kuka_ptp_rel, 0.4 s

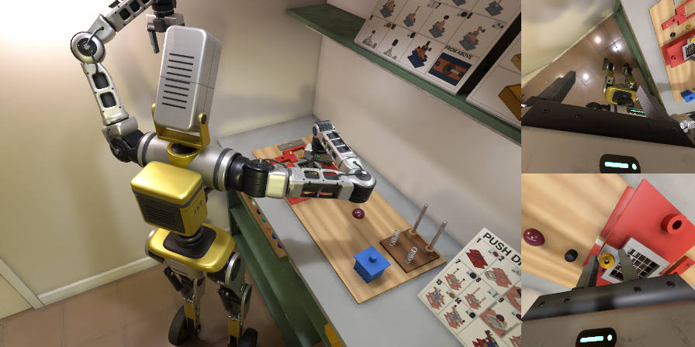R joints 68 69 -70 108 82 -92 -142, 409 -333 130, 0 0 -100, 1 100 0, 36. L joints 168 25 -135 71 151 -115 31, 343 212 567, 0 0 -100, 0 -100 0, 110. Torso joints 476. Base. Camera -580 -469 987, 70 27 -66, 36 -93 0

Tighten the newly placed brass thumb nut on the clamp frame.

R: PTP_REL {A1 -0.42, A2 -0.05, A3 0.49, A4 -0.14, A5 0.09, A6 -0.12, A7 8.59}
R: GRIP(0.4)
